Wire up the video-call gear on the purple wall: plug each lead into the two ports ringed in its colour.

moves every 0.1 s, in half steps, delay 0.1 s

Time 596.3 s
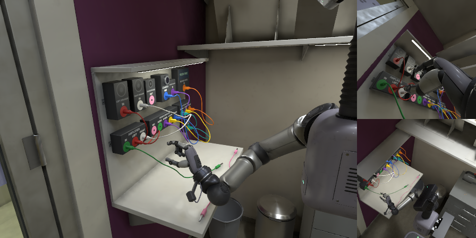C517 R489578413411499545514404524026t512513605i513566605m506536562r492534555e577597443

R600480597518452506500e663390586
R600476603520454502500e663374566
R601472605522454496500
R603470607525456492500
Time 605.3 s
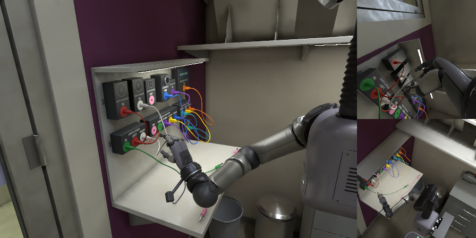C517 R483569407438500578499400500030t512510604i513568605m506537563r492534555e561597431

R531498461
R531498461
R523500470
R514500481
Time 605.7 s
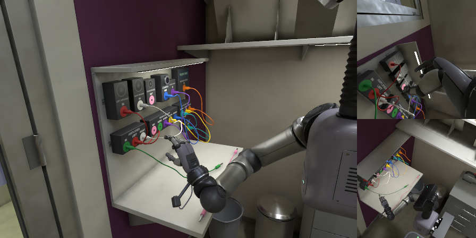C517 R488569401438500578499400500030t512510604i513568605m506537563r492534555e561599428

hold
hold
hold
hold
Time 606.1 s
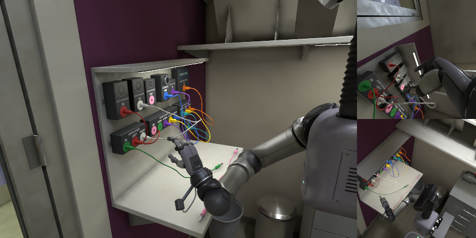C517 R490569399438500578500400500030t512510604i513568605m506537563r492534555e560599427

hold
hold
hold
hold
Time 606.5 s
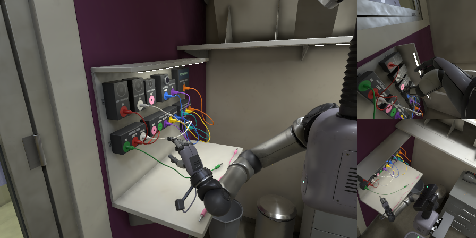C517 R490569399438500578500400500030t512510604i513568605m506537563r492534555e560599427

hold
hold
hold
hold
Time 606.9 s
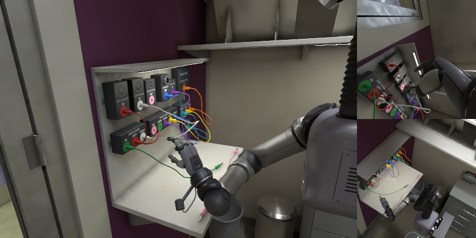C517 R490569399438500578500400500030t512510604i513568605m506537563r492534555e560599427

hold
hold
hold
hold
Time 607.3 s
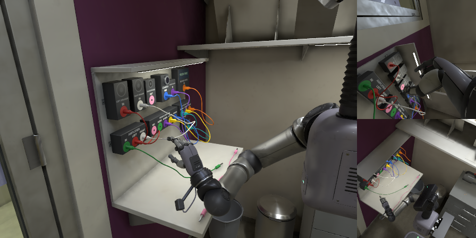C517 R490569399438500578500400500030t512510604i513568605m506537563r492534555e560599427

hold
hold
hold
hold
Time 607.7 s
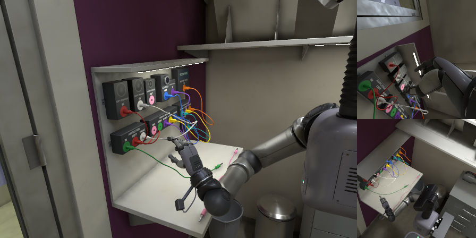C517 R490569399438500578500400500030t512510604i513568605m506537563r492534555e560599427

hold
hold
R530502503t500506500i499495500e528522502
R559508511500498500500t500513500i499488500e555532517
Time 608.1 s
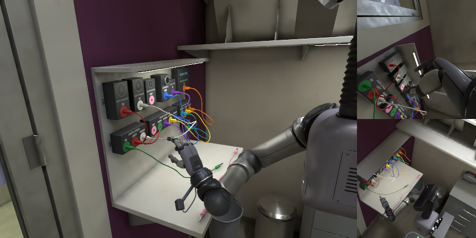C517 R490569399438500578500400500029t512510604i513568605m506537563r492534555e561600427

R584522529502490496500i500488500e588526550
R592534550505480490500t500503500i500496500e611504582
R582546569507470485500t501505499i501494498m500500499r500500499e629476607
R569554580510462479500t500501500i500497500m499500500r500499500
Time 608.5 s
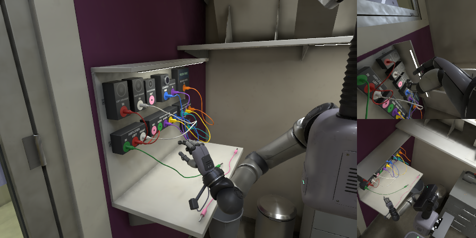C517 R499572403434501575498400499013t512521604i512557606m506537563r492534555e571603433

R555558589508460473500t500503500
R544560592507460468500t500502501r500500501
R536560593499468462500t500503500i500497499m500500499
R530558593494474455500t500502500i500499500m501500500
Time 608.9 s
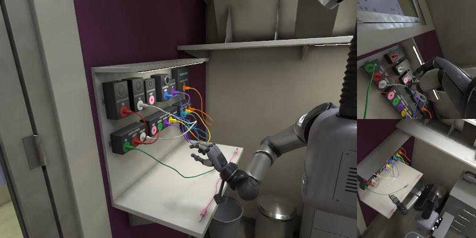C517 R508581415421507561486401493010t513523604i513554606m505537563r492533555e592593451

R523552586486484453500
R515548578482492450500
R510542569480500450500
R503538562480504450500
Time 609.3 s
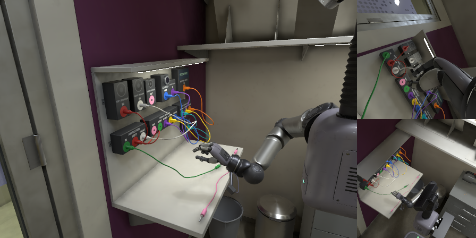C517 R512591430419532550461408496008t513525604i513553606m506537562r492534556e610576460

R499536558482508450500
R497534554482512450500
R498532550484514448500
R498530550486518449500
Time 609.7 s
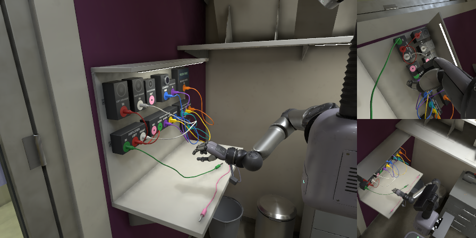C517 R513597438431553549441419505008t513525604i513553606m506537562r492534556e614570461

R502528546490520449500
R508528545492522451500
R514526543496524451500
R519524542498526452500
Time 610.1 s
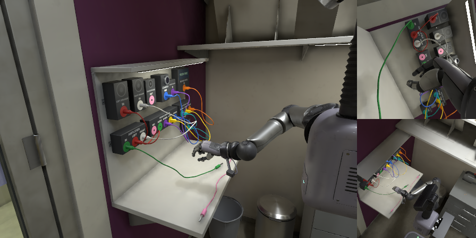C517 R513602446452572551423438516008t513525604i513553606m506537562r492534556e613567462

R523522540502528452500
R525520538504528452500
R527522536506530454500e468512501
R527522534508530455500e464516501
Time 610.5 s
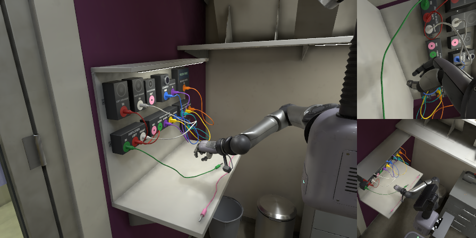C517 R517606453479580556413458527008t513525604i513553606m506537562r492534556e610566463

R529524535510532457500e460520499
R529526533512534457500
R529528535512534459500
R529530535514534459500
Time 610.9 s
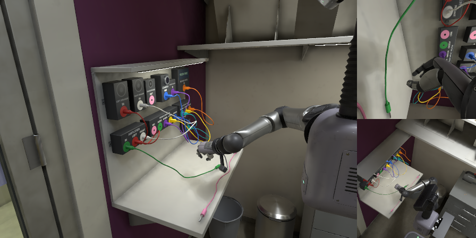C517 R523610459507579561411477540008t513525604i513553606m506537562r492534556e604568462

R529534535513534461500
R529540533513534463500
R526542528513532467500
R522540524511528471500
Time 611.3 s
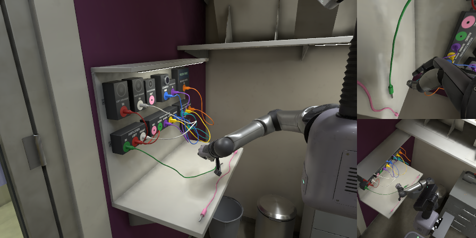C517 R528615465534571562417492555008t513525604i513553606m506537562r492534556e597571462

R515530515508520479500
hold
R504506502
hold
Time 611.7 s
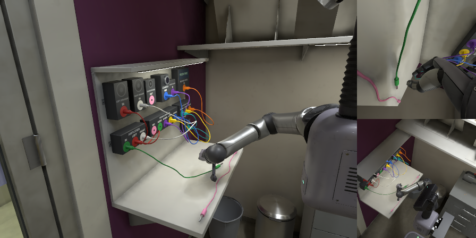C517 R531620468550562560424500565008t513525604i513553606m506537562r492534556e592574460

hold
hold
R511518511500496500500
R522536524500494500500
R530550531500492500500e540506501
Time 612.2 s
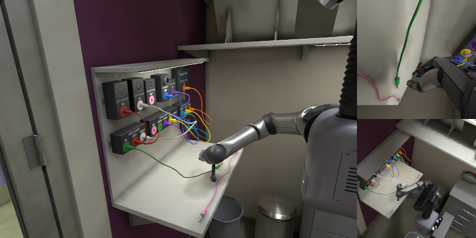C517 R532620468551562560424500565008t513525604i513553606m506537562r492534556e592574460

R528550528
R520546520
R513540513
R507530507
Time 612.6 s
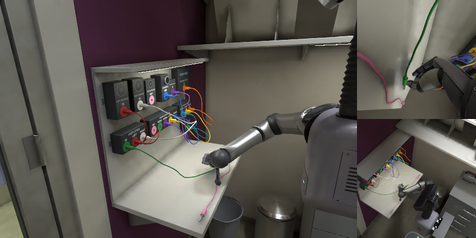C517 R536628473549562561422500562008t513525604i513553606m506537562r492534556e598575461

hold
hold
hold
hold
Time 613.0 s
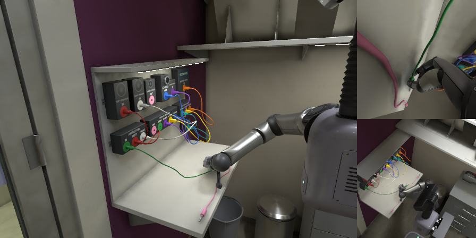C517 R537632474549562561422500562008t512525604i513553606m506537562r492534556e598576460

Rt500504500i501494500m499500500
hold
Rt500504500i501493499
Rt500504500i501492499
Rt500504500i501492499
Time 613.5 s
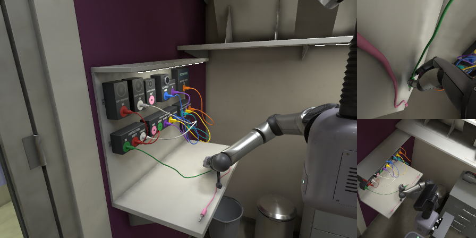C517 R536632474549562562422500562002t513529604i513550606m505537562r492534556e598576460

R502500498500500500500t500504500
Rt500501500i501496499
Rt501505498i502492497m500500499r500500499
Rt501509497i502489496m500500497r500500497
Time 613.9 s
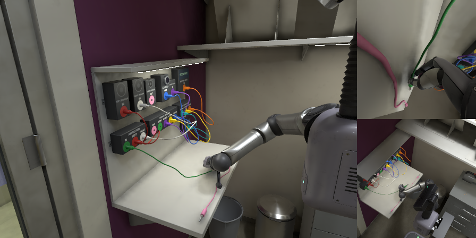C517 R537631474549562562422500562000t512530605i513547606m505537562r492534556e598576460

hold
R500496498i502489496m500500497
R500488498m500500497r500500498
R500476498r500500498
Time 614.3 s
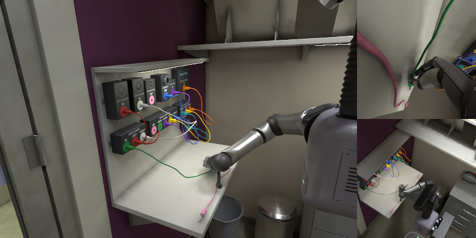C517 R537631474549562562422500562000t513531604i514546606m505537559r492534553e598576460

R500462498t501507498i501491497m500500497r500500498
R500460498t500504499i500494498r500500498
Rr500501498
Rr500501499
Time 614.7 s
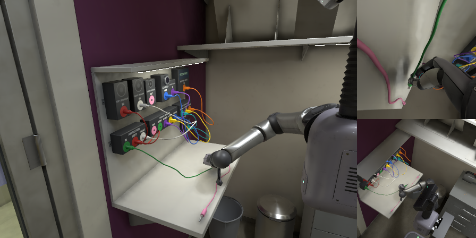C517 R537627474549562562422500562000t513531605i514546606m505537556r492534551e599574461

Rm500500501
hold
hold
hold
R498482496500492502500
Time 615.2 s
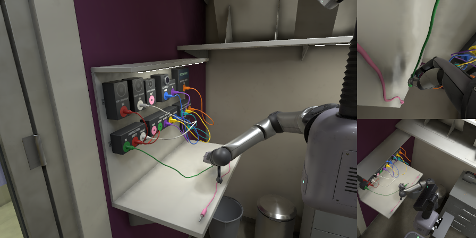C517 R537626474549562562422500562000t512530605i514546606m505537557r492535550e599573461

R499466494499482506500t501506498i501492498
R499454492497470508500t501507498m500500499
R503452492497462512500i501491497
R505454492495456514500t501508498i502490497r500501499
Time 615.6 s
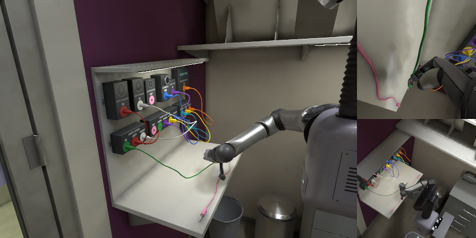C517 R536621474541564565416498555000t512530605i514545606m505537556r492535550e602571462

R504456494495452514500
R504456494495450514500
R506458495495450514500
R506458495495450516500
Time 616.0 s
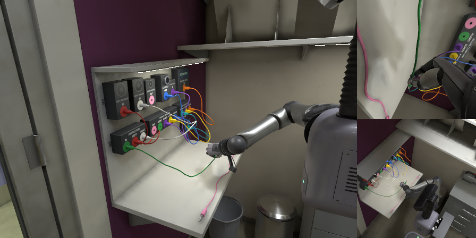C517 R536615473519568571406493532000t512530605i515544606m505537556r492536549e614563462

R506458495495450516500
R505460492495450516500
R503460490493450515500
R499462486493450515500
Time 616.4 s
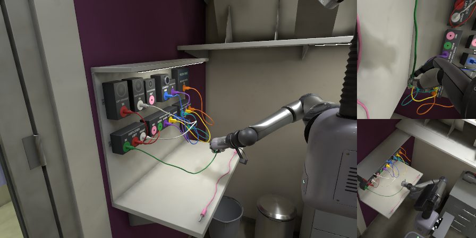C517 R536609473495570571401486507000t512530605i515544606m505537556r492536549e628555459

R496464482492450517500e557454467
R492464477492450517500e547460470
R490466475492450517500e538466473
R488464473491450517500e534482475
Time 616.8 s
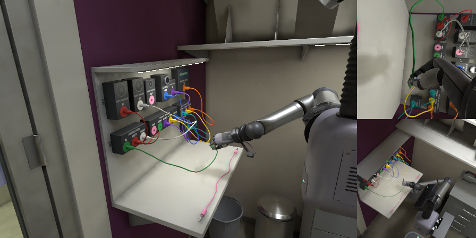C517 R535603470471571564404477482000t512530605i515544606m505537556r492536549e638549454

R486462475490450519500e530492478
R484454475490452521500
R484446479490452523500
R481432484492454523500
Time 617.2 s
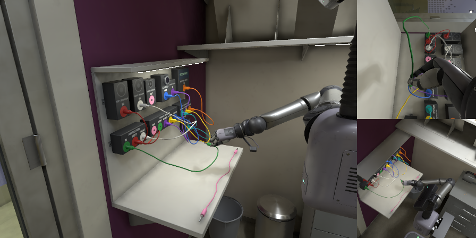C517 R532597466449570550415466460000t512530605i515544606m505537556r492536549e643546451

R476422494494454526500
R467414507496454526500
R454414520500454526500
R437420535504454524500
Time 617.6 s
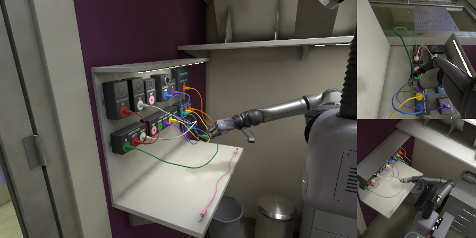C517 R528586465430564533432454443000t512530605i515544606m505537556r492536549e644549450

R422432542508454523500
R406448542508458519500
R396460539509464515500t501511497i501491497m500501499
R393474529t501512496i501489496m500501498r500500499
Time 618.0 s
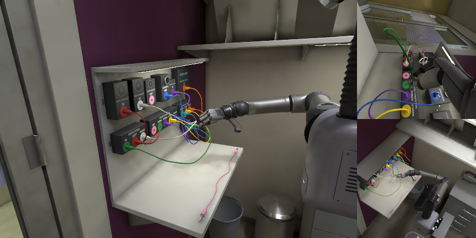C517 R516576471418554517453450428000t512530605i515544606m505537556r492536549e633553457

R400482520503488506500t501513496i501488495
R427490508t501515495i501486494
Rt502513496i502488495m500500499r500500499
Rt502509497i502491497
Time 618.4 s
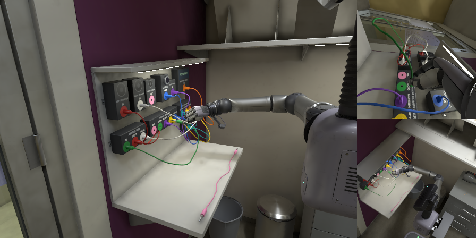C517 R502573474415551511460450423000t511530605i514544606m505538554r492536548e617554463

hold
Ri500491497m500500501r500500501
hold
hold
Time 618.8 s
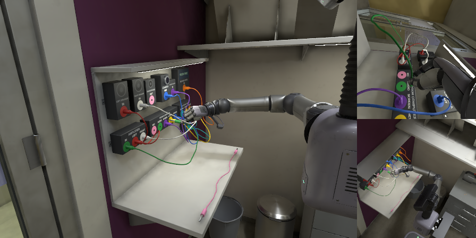C517 R501573474415551511460449423000t512530605i514545606m505538554r492536548e615555463

hold
hold
hold
hold
